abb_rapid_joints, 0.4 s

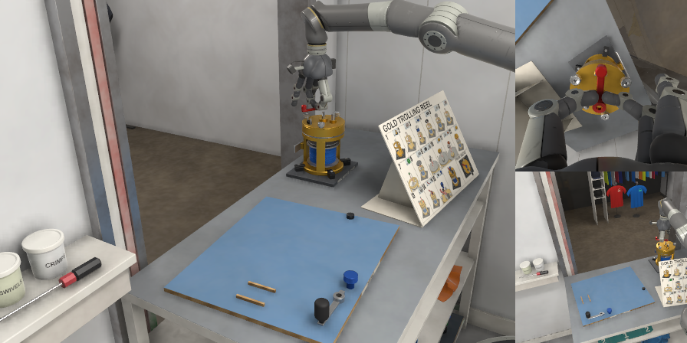R joints -3 69 -32 30 -2 102 -10, 824 -69 1032, 0 0 -100, 83 -56 0, 5, tips 0 -16 158, 30 99 175, 0 11 160, -30 106 171. Torso joints 818. Base. Camera 98 1320 1522, 52 -75 -41, -83 -56 -4
MoveAbsJ [-2.8,69.0,-31.7,30.3,-1.9,101.8,-10.3], vmax, fine, tool0;
g_MoveTo 4.5;
Set_thumb [0.0,-16.5,158.2];
Set_index [30.3,99.4,174.9];
Set_middle [0.0,11.4,160.0];
Set_ring [-30.3,106.4,171.4];
Set_torso [818.0];
Set_base [0.0,0.0,0.0];

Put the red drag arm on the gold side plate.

MoveAbsJ [-2.7,69.7,-31.6,29.8,-1.9,101.7,-10.0], vmax, fine, tool0;
g_MoveTo 0.0;
Set_thumb [0.0,-11.6,155.2];
Set_index [30.3,99.3,175.0];
Set_middle [0.0,4.3,156.0];
Set_ring [-30.3,108.4,170.4];
